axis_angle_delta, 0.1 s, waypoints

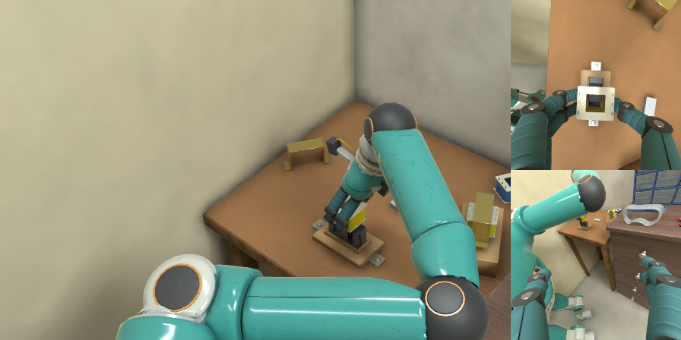R 365 -101 216, 5 89 -45, 97 -14 -17, 126, tips 0 -75 146, 12 74 147, -12 74 147. L 332 505 89, -22 25 -94, 72 69 1, 40, tips 0 28 145, 12 -29 146, -12 -29 146. Base. Camera 239 -332 945, -5 75 -66, 99 -2 -10

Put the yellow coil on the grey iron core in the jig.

right position: 0.0 0.0 0.0
left position: -0.4 0.4 -0.8; rotation: -0.95 0.08 0.30 0.3; gripper: 2.6; thumb: 0.0 -3.4 -1.5; index: 0.0 2.8 -0.9; middle: 0.0 2.8 -1.0
base: 0.0 0.1 0.0
